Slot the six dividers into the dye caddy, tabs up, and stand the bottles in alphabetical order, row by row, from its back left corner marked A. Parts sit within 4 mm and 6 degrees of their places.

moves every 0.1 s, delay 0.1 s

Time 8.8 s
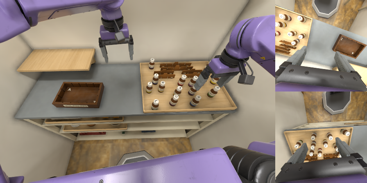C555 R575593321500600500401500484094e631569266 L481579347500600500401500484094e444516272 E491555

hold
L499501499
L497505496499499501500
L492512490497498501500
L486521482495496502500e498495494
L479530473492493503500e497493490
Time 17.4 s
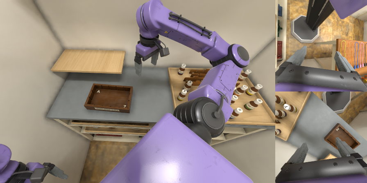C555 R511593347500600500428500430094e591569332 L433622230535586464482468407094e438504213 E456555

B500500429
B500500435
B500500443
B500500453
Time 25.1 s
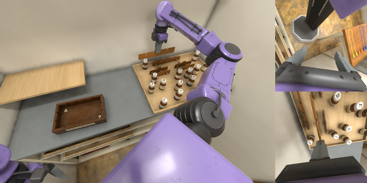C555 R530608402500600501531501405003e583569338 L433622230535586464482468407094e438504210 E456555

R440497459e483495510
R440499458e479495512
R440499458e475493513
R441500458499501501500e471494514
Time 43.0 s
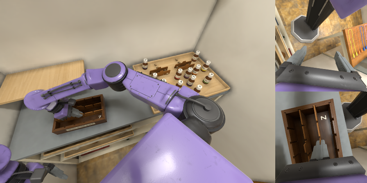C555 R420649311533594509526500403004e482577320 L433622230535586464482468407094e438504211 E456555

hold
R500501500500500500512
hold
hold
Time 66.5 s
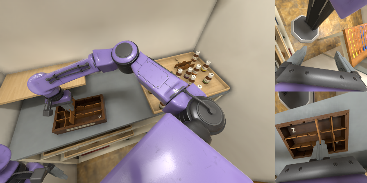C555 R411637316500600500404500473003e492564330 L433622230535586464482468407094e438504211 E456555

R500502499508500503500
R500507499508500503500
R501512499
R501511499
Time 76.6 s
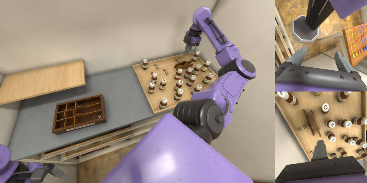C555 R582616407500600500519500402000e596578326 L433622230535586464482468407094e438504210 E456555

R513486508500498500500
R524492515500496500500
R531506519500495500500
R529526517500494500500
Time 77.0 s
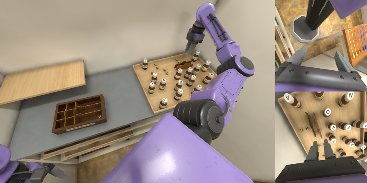C555 R587613410500600500522500402022e595576328 L433622230535586464482468407094e438504211 E456555

R522541513500493500500
R513550507501493499500
R508550504501493499500
R504543501
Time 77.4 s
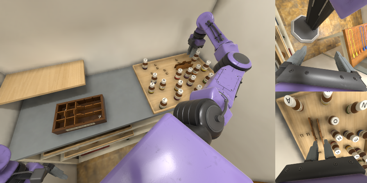C555 R594627415500600499529499404022e592575331 L433622230535586464482468407094e438504210 E456555

R502534500501497500500
R501524500
R500515500
R500508500
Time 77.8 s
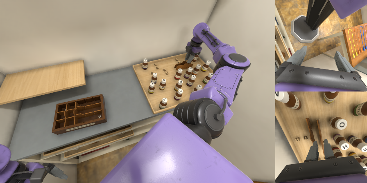C555 R595638415500600500533500405022e592576331 L433622230535586464482468407094e438504210 E456555

hold
hold
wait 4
R500507500
R499514500
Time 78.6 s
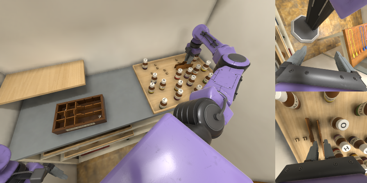C555 R594639415500600500533500405022e592576331 L433622230535586464482468407094e438504210 E456555

R500520500
R500521501
R501517500
R500512500
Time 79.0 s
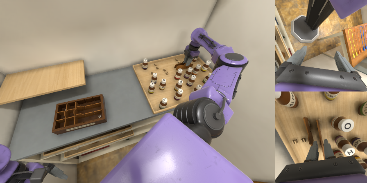C555 R594645415500600500533500406022e591576332 L433622230535586464482468407094e438504210 E456555

hold
hold
hold
R500500500500500500478
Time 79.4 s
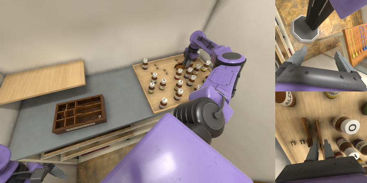C555 R594648415500600500533500406022e590576333 L433622230535586464482468407094e438504210 E456555

hold
hold
hold
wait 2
R499486500
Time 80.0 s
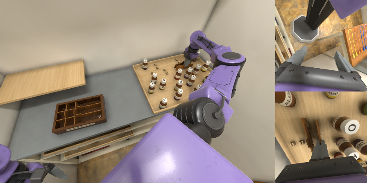C555 R594648415500600500533500405003e590576333 L433622230535586464482468407094e438504211 E456555

R498470500
R493451497500501501500
R488440494500502500500
R478436487499505500500
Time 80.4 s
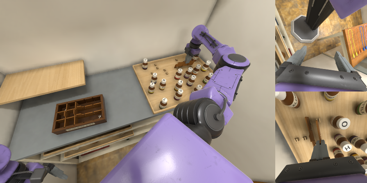C555 R594640415500600500532500405003e592576331 L433622230535586464482468407094e438504210 E456555

R469439481499508499500
R458448476499511498500
R451457472499514498500
R444466468499516498500
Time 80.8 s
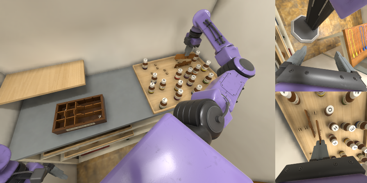C555 R582618408501600501522501403003e596578327 L433622230535586464482468407094e438504211 E456555

R441474465499517499500
R438481464499517499500
R437486464499517499500
R436491463499517498500
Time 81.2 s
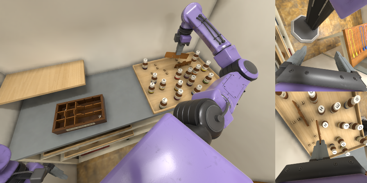C555 R562609397503600501503501400003e597578325 L433622230535586464482468407094e438504211 E456555

R435494463499517498500
R434497463499517499500
R434498463498518499500
R434499462498518499500
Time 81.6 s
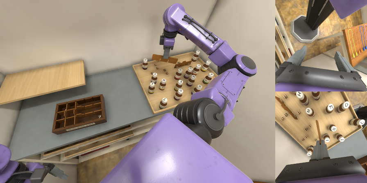C555 R540606385505600500482501402003e595575328 L433622230535586464482468407094e438504210 E456555

R435500462498518499500
R435501462499517499500
R435501462499517499500
R434501462499517499500
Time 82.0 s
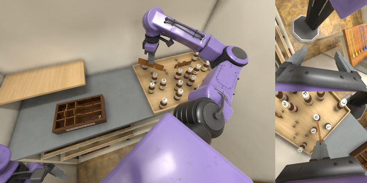C555 R520606374506600498464500407003e588571335 L433622230535586464482468407094e438504210 E456555

R434500462499518499500
R434501462499518499500e455483523
R435500462499518499500e450483521
R435501462498517500500e447484518
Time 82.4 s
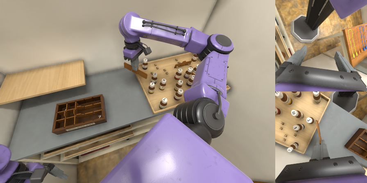C555 R498606361508600496446501416003e574564343 L433622230535586464482468407094e438504210 E456555

R435500462498517500500e444482514
R434501462498517500500e442482510
R434501462499518500500e439483506
R434501462499518500500e438486502
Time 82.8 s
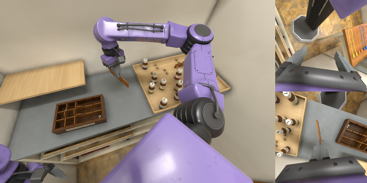C555 R476606349508599493430500429003e555558348 L433622230535586464482468407094e438504210 E456555

R434501462499518500500e437487497
R434501462499518500500e436489492
R434501462499517500500e436490487
R435503462498517500500e437493483
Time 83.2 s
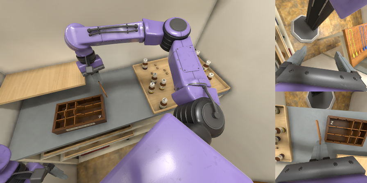C555 R451606334507599490415500447003e533553348 L433622230535586464482468407094e438504210 E456555

R436508463498517500500e439497479
R444524467499516501500e447508481
R454541473499513501500e456520485
R469556482499510501500e468527491
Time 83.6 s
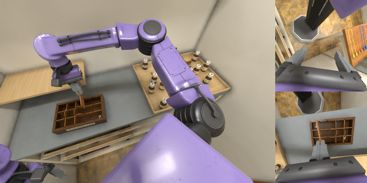C555 R432609324506599487407501463003e512552341 L433622230535586464482468407094e438504211 E456555

R481561489499507501500e480530496
R491556495500504501500e488528499
R496545497500502501500e493522500
R499530499e497517501
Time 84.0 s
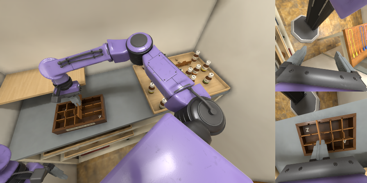C555 R423630319504599486404500472003e503561339 L433622230535586464482468407094e438504210 E456555

R500518499e499510501
R500509499
hold
hold
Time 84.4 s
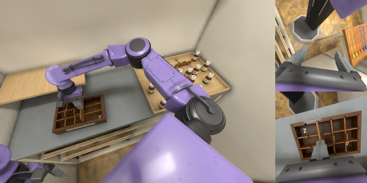C555 R423637319504599486404499472003e502566339 L433622230535586464482468407094e438504211 E456555

hold
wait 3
R500500499505501501500
R501501499509501502500
R501506499509501502500
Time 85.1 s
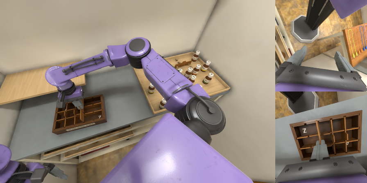C555 R423637318503599488404500473003e502565339 L433622230535586464482468407094e438504211 E456555

R501511499
R501511498
R500506497
R500503498497500500500
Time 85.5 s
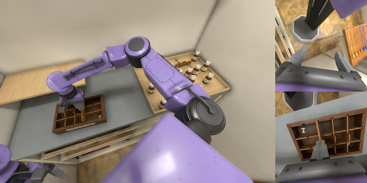C555 R423640318502600495404500473003e502564339 L433622230535586464482468407094e438504211 E456555

R500503500495500499500
R500504501493500499500
R500505501494500498500
R500507501496500499500
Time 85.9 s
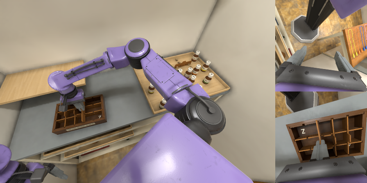C555 R423641318503599489404500473003e502566339 L433622230535586464482468407094e438504211 E456555

R500509501
R500514501e498511500
R500518501e498514500
R500518500
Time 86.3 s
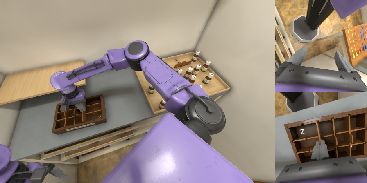C555 R423645318504599486404500473003e501568339 L433622230535586464482468407094e438504211 E456555

R500513500
R500508500
hold
hold
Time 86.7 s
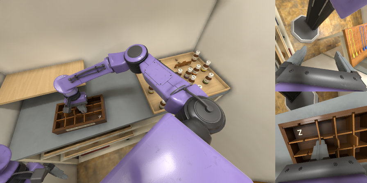C555 R423649318504599486404500473003e501572339 L433622230535586464482468407094e438504211 E456555

hold
R500501500500500500512
hold
hold
hold
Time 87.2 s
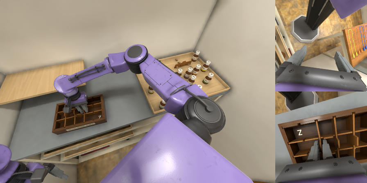C555 R423650318504599486404500473015e501572339 L433622230535586464482468407094e438504211 E456555

R500497500
R500486500
R503473502
R515464509500499500500e518480510
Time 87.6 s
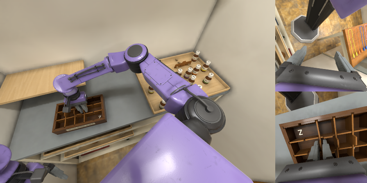C555 R423647318503599486404500473015e501571339 L433622230535586464482468407094e438504211 E456555

R530463518500497500500e533480517
R545470527500495499500e545483521
R553478533500492499507e551488521
R557486535499488499500e555494519
